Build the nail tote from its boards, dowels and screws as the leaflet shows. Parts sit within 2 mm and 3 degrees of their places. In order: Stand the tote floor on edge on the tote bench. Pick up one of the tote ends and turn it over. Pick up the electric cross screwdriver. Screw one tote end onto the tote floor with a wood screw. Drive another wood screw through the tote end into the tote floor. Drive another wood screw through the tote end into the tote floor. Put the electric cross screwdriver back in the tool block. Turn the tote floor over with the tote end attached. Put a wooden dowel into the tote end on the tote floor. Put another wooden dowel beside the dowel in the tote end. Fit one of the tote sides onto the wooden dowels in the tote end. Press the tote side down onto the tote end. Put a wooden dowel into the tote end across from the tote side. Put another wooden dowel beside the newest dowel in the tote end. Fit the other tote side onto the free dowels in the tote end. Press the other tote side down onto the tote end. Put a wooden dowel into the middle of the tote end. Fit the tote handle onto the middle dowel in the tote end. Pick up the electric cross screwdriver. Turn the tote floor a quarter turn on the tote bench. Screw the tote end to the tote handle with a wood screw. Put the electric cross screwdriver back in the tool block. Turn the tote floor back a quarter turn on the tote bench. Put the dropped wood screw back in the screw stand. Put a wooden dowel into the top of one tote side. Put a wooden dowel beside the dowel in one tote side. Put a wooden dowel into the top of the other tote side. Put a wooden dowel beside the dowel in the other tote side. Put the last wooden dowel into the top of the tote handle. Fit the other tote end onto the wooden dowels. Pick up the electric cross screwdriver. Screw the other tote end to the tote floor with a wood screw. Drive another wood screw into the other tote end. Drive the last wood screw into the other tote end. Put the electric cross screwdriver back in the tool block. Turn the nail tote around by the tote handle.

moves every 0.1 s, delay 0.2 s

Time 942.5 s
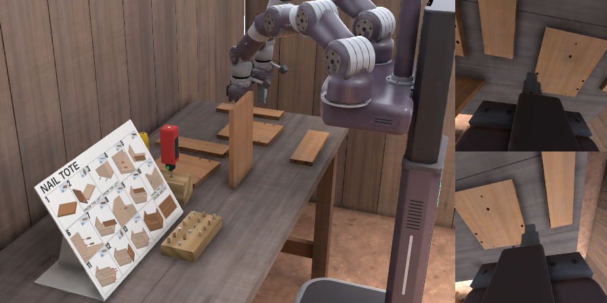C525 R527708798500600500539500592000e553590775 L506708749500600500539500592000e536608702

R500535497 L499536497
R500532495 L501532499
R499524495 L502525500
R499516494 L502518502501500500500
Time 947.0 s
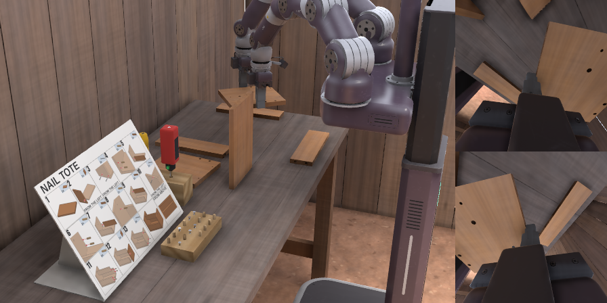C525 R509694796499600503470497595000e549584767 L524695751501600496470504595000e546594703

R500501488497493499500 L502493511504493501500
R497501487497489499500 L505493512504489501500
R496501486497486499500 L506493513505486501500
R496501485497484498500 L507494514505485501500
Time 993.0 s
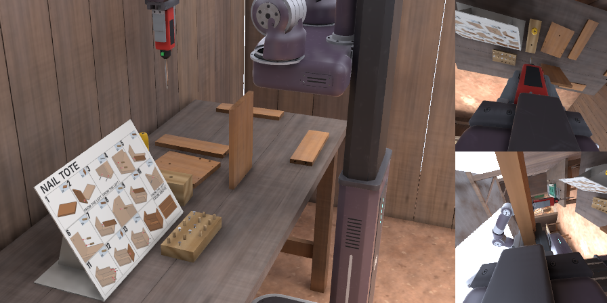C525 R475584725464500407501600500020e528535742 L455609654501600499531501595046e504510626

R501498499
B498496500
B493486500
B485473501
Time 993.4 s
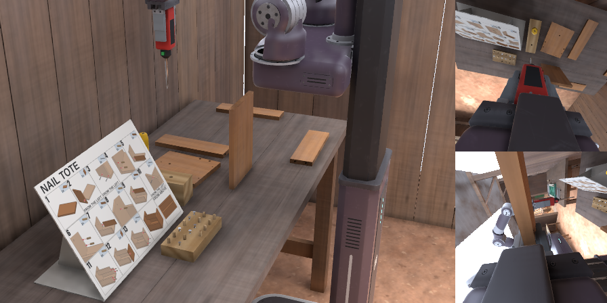C525 R475584725464500407501600500020e528535742 L456609654501600499531501595046e505510626

B479461501
B474451501
B472447501
B471446501
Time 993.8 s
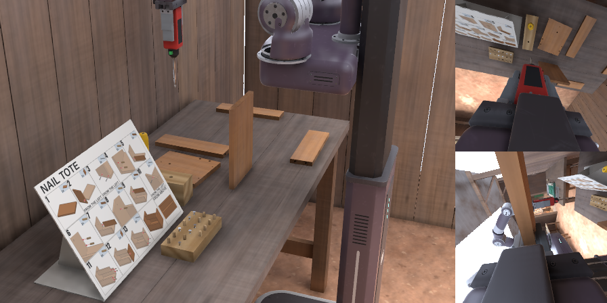C525 R485584733464501407501600500020e541534753 L465609662501600499531500595046e518510637

B474451501
B479460501
B485471501
B492485500
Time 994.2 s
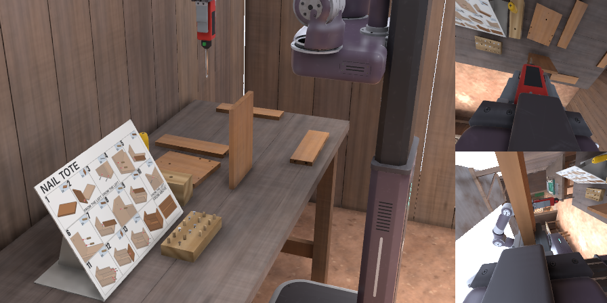C525 R505584751464500407501600500020e557535768 L486608680501600499531501595046e535510653

hold
hold
hold
hold
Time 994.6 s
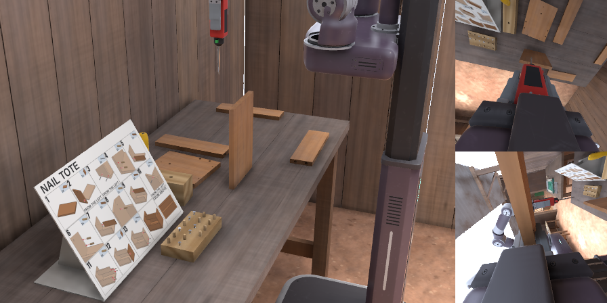C525 R509584754464500407501600500020e561534771 L490609683501600499531501595046e538510655

hold
hold
hold
hold
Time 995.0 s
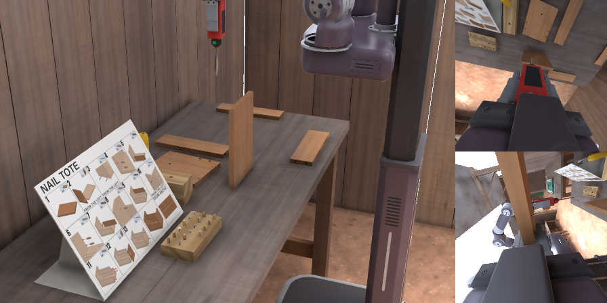C525 R508584754464500407501600500020e561535771 L489609683501600499531501595046e538510655

hold
L499502492
L498507484
L496515472
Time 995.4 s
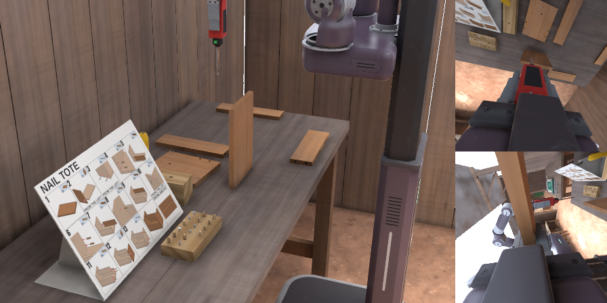C525 R508584754464500407501600500020e561535771 L489609683501600499531501595046e538510655

L493522461
L491528453500501501500
L489529450
L489530449
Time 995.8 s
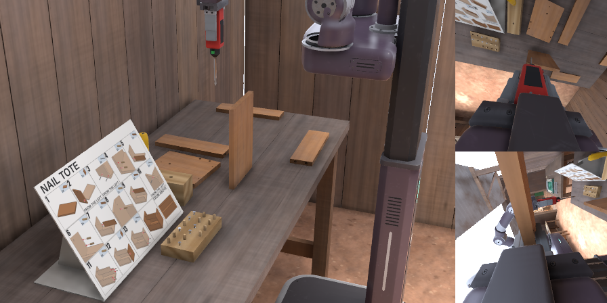C525 R509584754464500407501600500020e561535771 L487617670501600500531500595046e534513652

L490530449
L490530449499501500500
L490529449
L490530449499501501500
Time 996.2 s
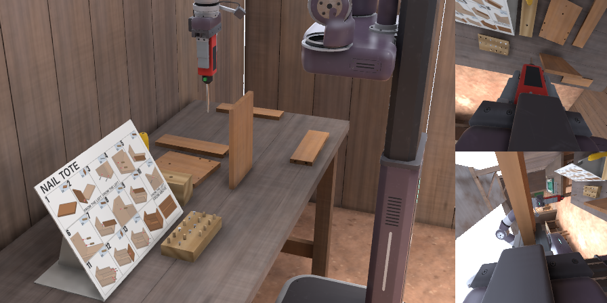C525 R508584754464501407501600500020e561535771 L482630650501600501532499595046e524518645

L490530449
L490530449
L490529449499501501500
L490529449
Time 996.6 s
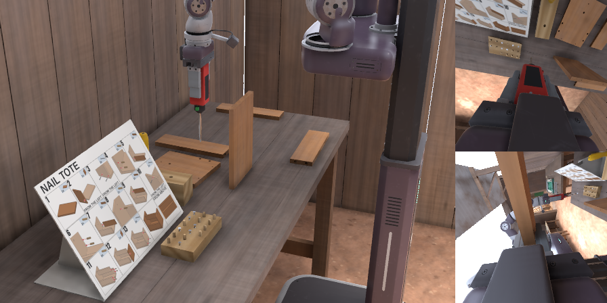C525 R508584754464501407501600500020e561535771 L478643629501600501533499594046e513528633

L490530449
L490530450
L490529450499501501500
L490529450
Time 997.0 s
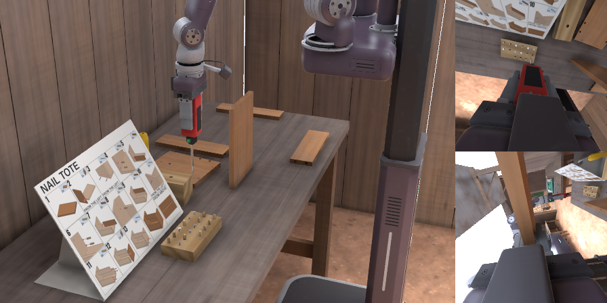C525 R508584754464501407501600500020e561535771 L474657608501600501534499594046e506540619

L490529450
L491528455
L493527462499501500500
L496524475
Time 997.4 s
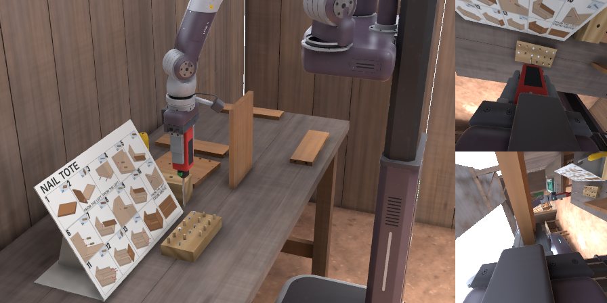C525 R508584753464501407501600500020e561535771 L470670588500600501535499594046e502555606

L498520487
L499514495
L500507499499500501500
L501502501
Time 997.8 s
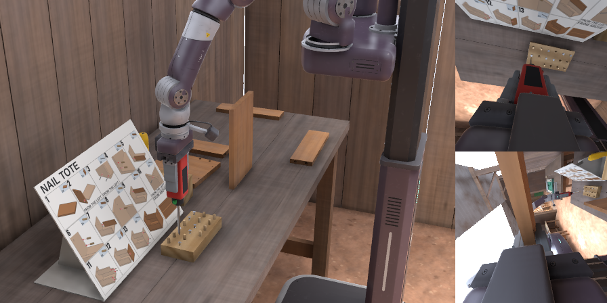C525 R508584753464501407501600500020e561535771 L468680579501600501535499594046e501566601

hold
hold
hold
hold
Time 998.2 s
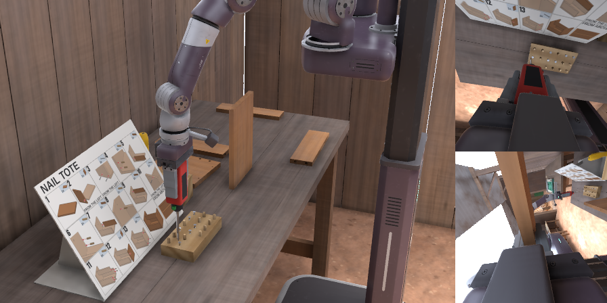C525 R508584753464501407501600500020e561535771 L468682579500600500535500594046e500567601

hold
hold
L502498501
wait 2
L501497501
hold
L503498503
L504499504500500501500
L504500504
L503501502
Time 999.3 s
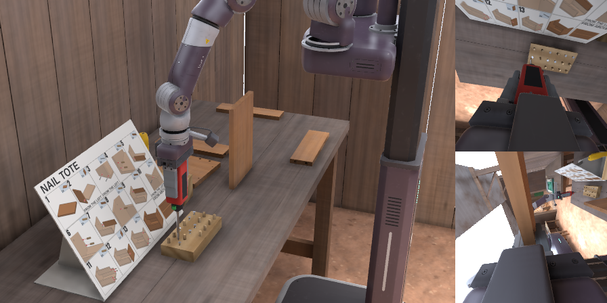C525 R508584753464501407501600500020e561535771 L468682580500600500535500594046e501566602

L502503501
L501504500
L501504500
L501504500
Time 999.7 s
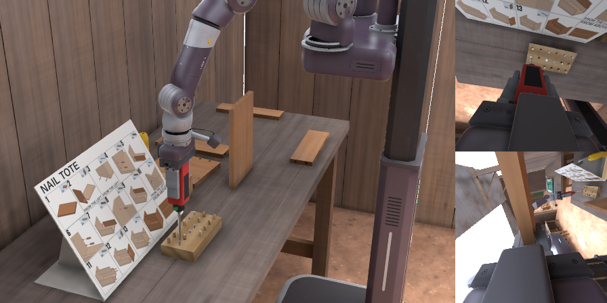C525 R508584753464501407501600500020e561535771 L469684580500600500535500594046e500568601

hold
L502502501
hold
hold
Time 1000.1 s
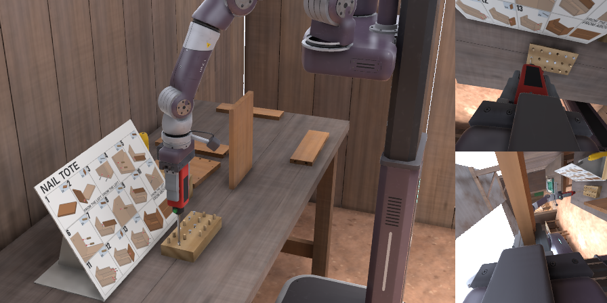C525 R508584754464500407501600500020e561535771 L468685580499600500535500594046e500569601

hold
hold
hold
L502503500
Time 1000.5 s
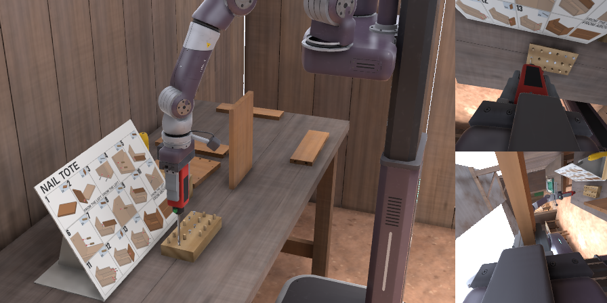C525 R508584754464501407501600500020e561535771 L468685580499600500535500594046e500568601

L502504500
hold
hold
hold
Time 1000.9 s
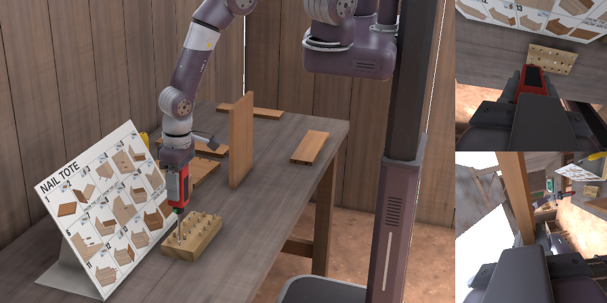C525 R509584754464500407501600500020e561535771 L469685580499600500535500594046e500569601

hold
hold
hold
L501502500
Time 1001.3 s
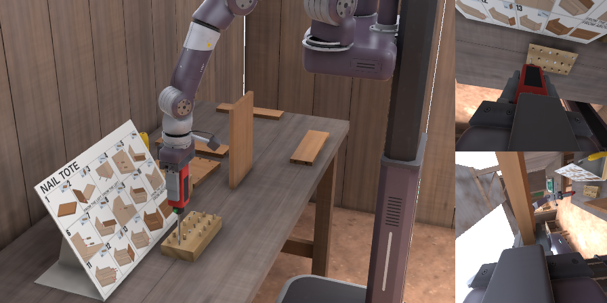C525 R508584754464500407501600500020e561535771 L469685580499600500535500594046e500569601

L501500500
L501495499
L502490499
L501486500
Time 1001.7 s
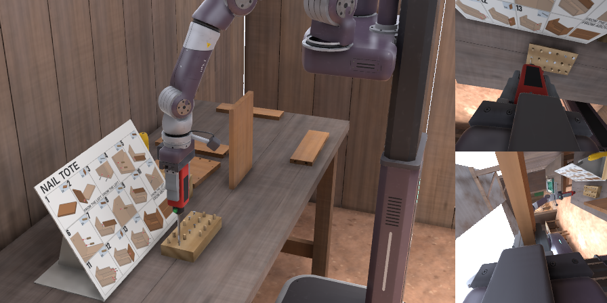C525 R508584754464501407501600500020e561535771 L468685580500600500535500594046e500568601

L502484501
L502478501
L502472500
R502499501 L501471500
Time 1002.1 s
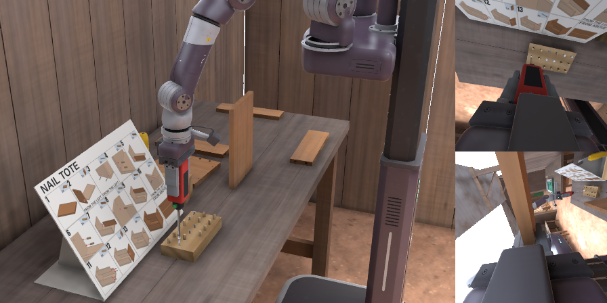C525 R508583753464501407501600500020e561535771 L469680580500600500535500594046e501563602

L501474500501500500500
L501483501
hold
hold
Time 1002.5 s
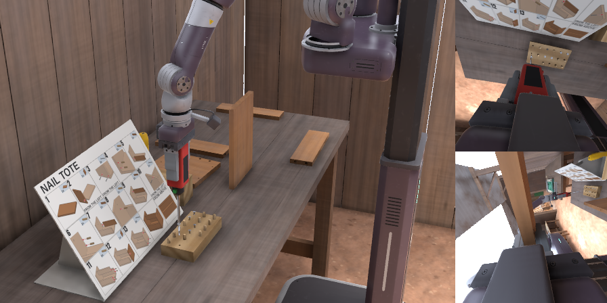C525 R508584753464501407501600500020e561535771 L469669580499600501535499594046e503555603

hold
hold
R502503497 L504494506
R501509492 L508488513
R499516487 L513480525
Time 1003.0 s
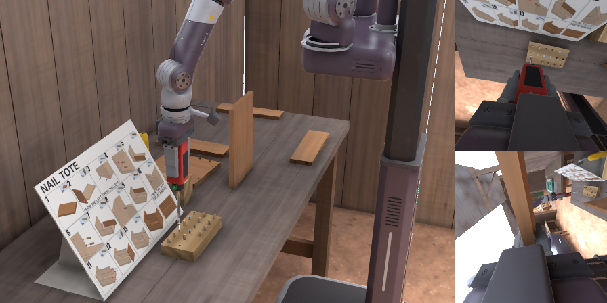C525 R508584753464501407501600500020e561535771 L468669580500600501535499594046e504554604

R497523482 L518474535
R496530478 L522469543
R495534476 L523467547
R494536474 L523467548
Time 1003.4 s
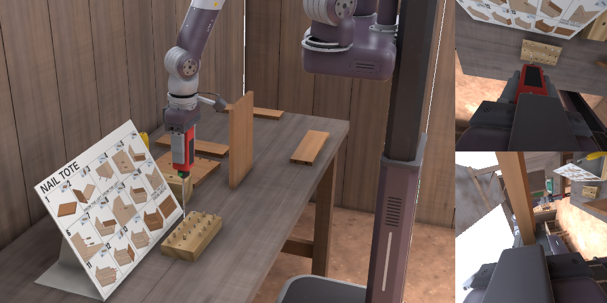C525 R507592747464500407501600500020e557539770 L474661591499600500535500594046e508542612

R493538473 L523467548
R493539473 L524466548
R493540472 L523465549
R493539473 L523466550
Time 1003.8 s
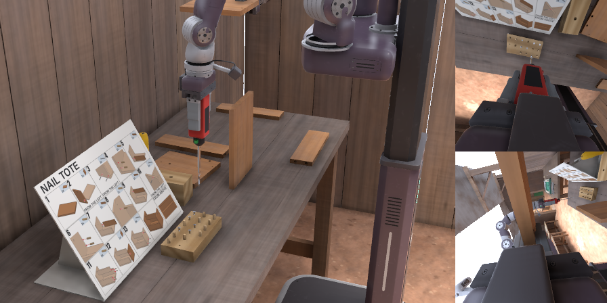C525 R504608735465500406501600500020e549549769 L482647611499600500535500594046e517527626

R494539473500500501500 L522466549
R494539472 L521466549
R495538471 L520467549
R495537470 L520466549
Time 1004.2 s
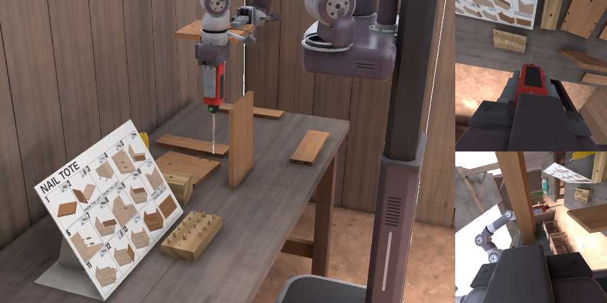C525 R500625724465500406501600500020e541562765 L491633632499600500535501594046e530516639

R496536470500500502500 L519465550
R497534471 L517465551
R498532472 L516465551
R499529475 L515467549
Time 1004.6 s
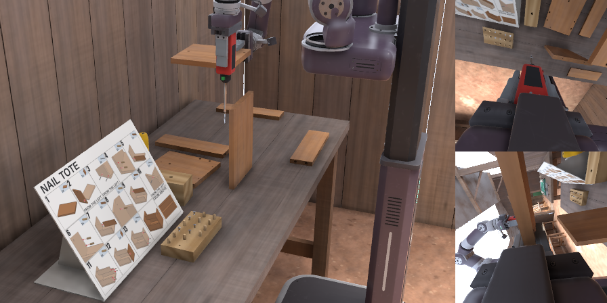C525 R498641711465500406500600500020e534576758 L498620652499600499535501594046e545509646

R499527477 L512470546
R499522483 L509482537
R499517488e501519490 L506493525
R499511493 L503501513
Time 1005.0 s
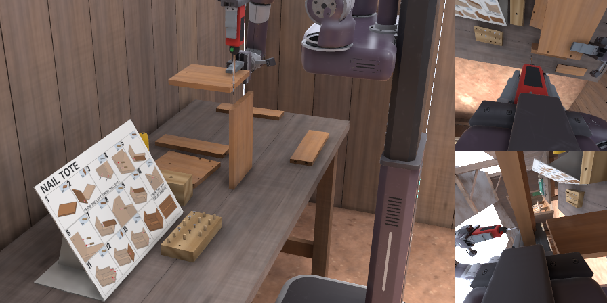C525 R498653701465500406500600500020e531587752 L502607671499600499535501594046e552507647

R500506496 L501504505
L501502501501500500500
L502500500
R502499500
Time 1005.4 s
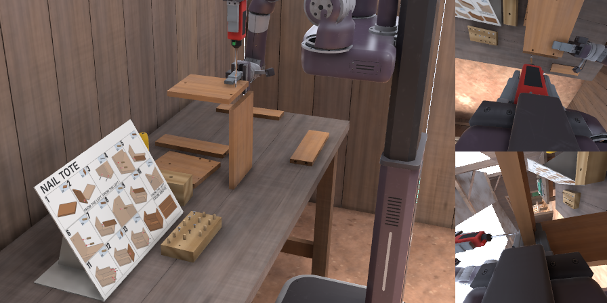C525 R497658698465500406500600500020e532591750 L503609676499600500535500594046e550508649

R502499500
R502499500499500501500
R503499499 L502501500
R506500497 L502504499
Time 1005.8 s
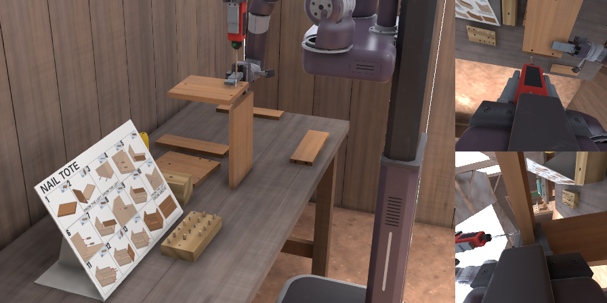C525 R497658698465500406500600500020e532591750 L503609676500600501535500594046e550508649

R509502496499501501500 L502506499
R510503496 L502506498
R509503497 L503506499
R506502498 L502506500
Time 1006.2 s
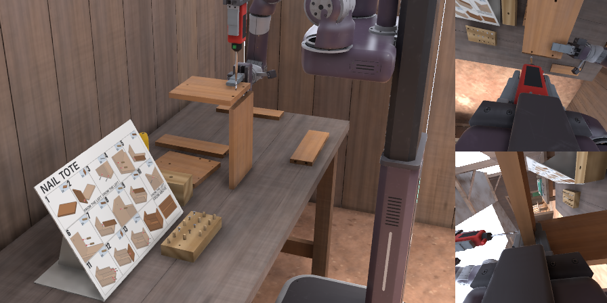C525 R499659697464499407500600499020e532592749 L503611676500600501535500594046e549508649

R503501499 L501505500
R501501499 L501503500
L501501500
hold
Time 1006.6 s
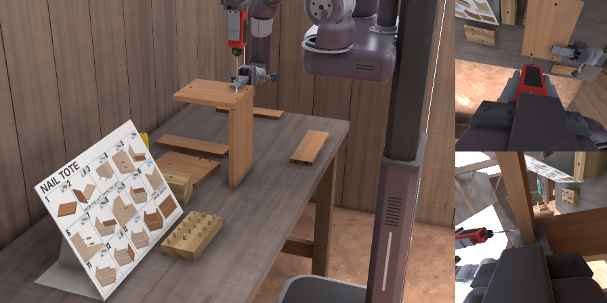C525 R501661697464499407500600499020e533593749 L503614676500600501535500594046e548509650

hold
Le496492502
Le496492502
hold
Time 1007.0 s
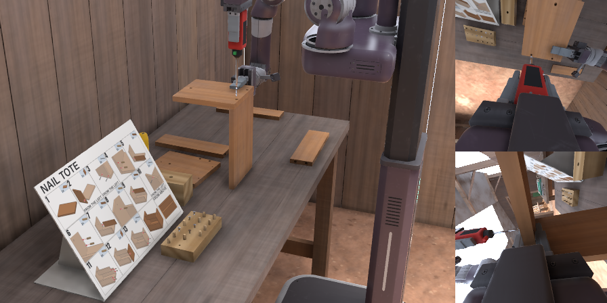C525 R501661697464500407501600499020e533593749 L503615676499600501535500594046e547509650

hold
L502501499
L501503499499500500500
L501504500
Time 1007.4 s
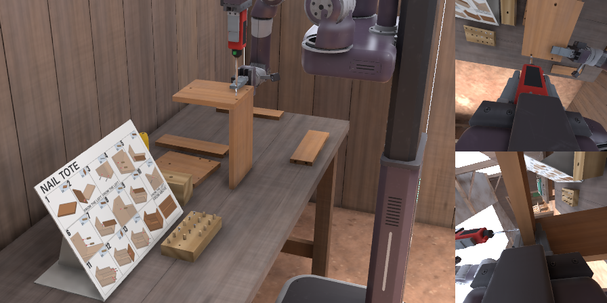C525 R501661697464500407501600499020e532593749 L503615676499600501535500594046e547508651

L501504500
L501503500
L501502499
L501501499
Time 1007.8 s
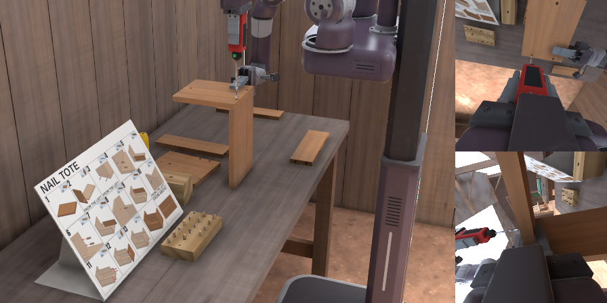C525 R501661697464500407501600499020e533593749 L503617676500600500535501594046e545509652

hold
Le495497503
hold
hold
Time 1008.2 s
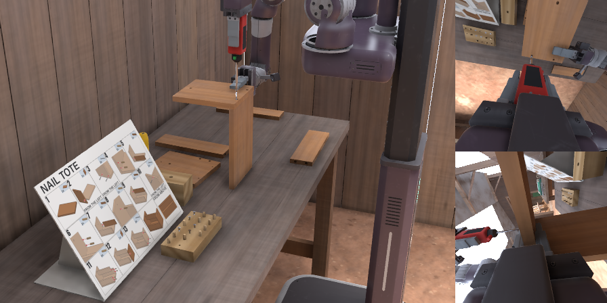C525 R501661697464500407501600499020e533593749 L503618676500600500535500594046e544509652

L501498500
hold
L501502500
L501506500
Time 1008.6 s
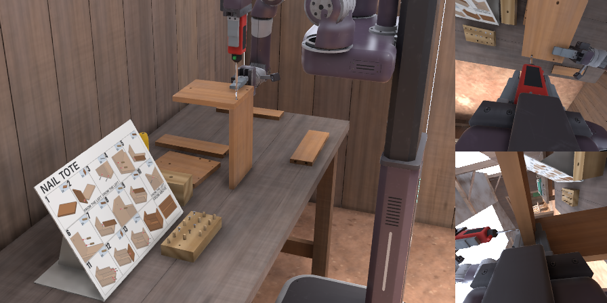C525 R501661697464500407501600499020e533593749 L503618676500600500535500594046e544509652

L501508500
L501508499
L501506499
L502508499
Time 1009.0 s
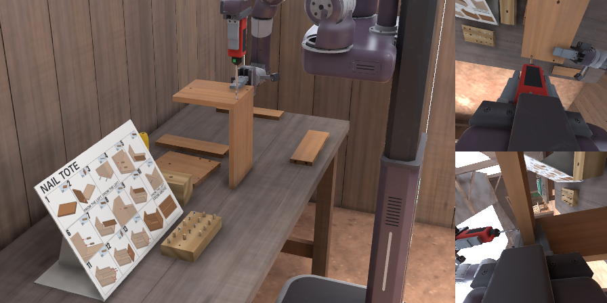C525 R501661697464500407501600499020e533593749 L503621676500600500535501594046e542510654

hold
hold
hold
hold
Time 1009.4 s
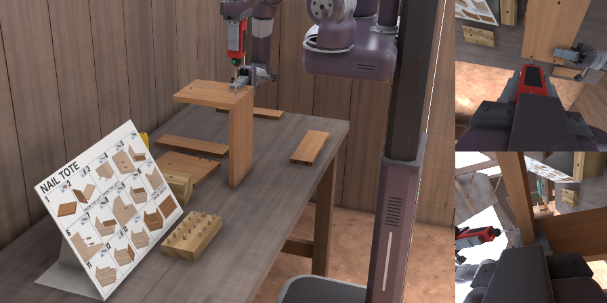C525 R501661697463500407501600499020e533593749 L503621676499600499535501594046e542510654

hold
hold
L502506499
L501507499
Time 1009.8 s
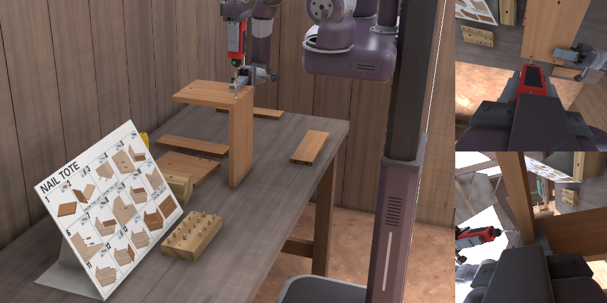C525 R501661697464499407501600499020e532593749 L503622676499600500535501594046e541510654

L501508499
hold
L501508499
L501508499
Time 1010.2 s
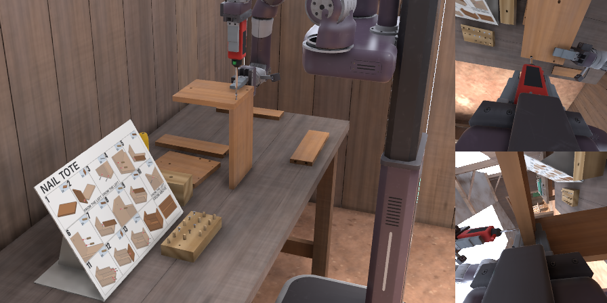C525 R501661697464499407500600499020e532593749 L503622676500600500535500594046e541510654

L501508499
L501508499
hold
L501508499
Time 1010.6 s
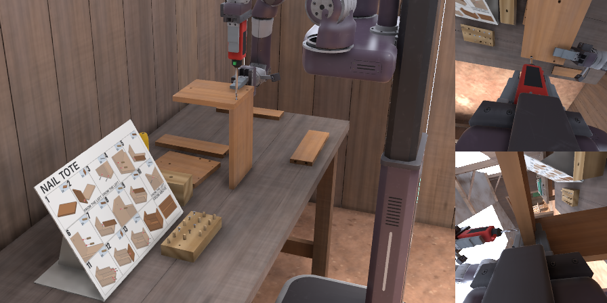C525 R501661697464500407500600499020e532593749 L503622676500600500535500594046e541510654

hold
L501508500
L501508500
hold
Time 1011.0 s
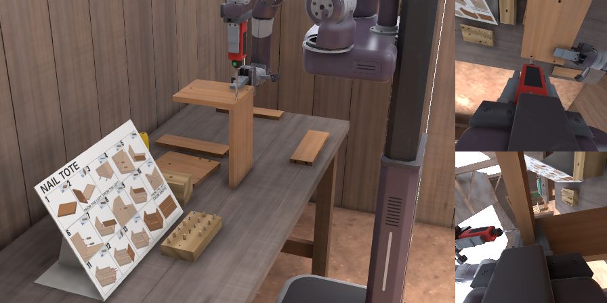C525 R501661697464500407500600499020e532593749 L503623676500600500535500594046e541510654

L500508499
hold
hold
hold
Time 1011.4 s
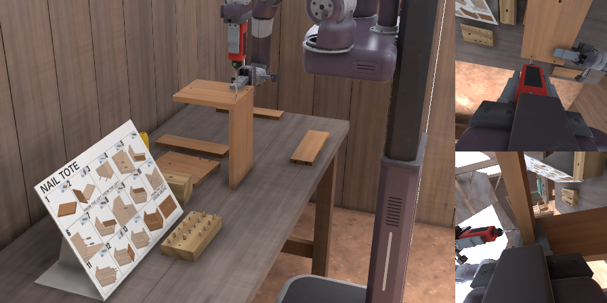C525 R501661697464500407500600499020e532593749 L503623676500600500535500594046e540511655

hold
hold
hold
hold
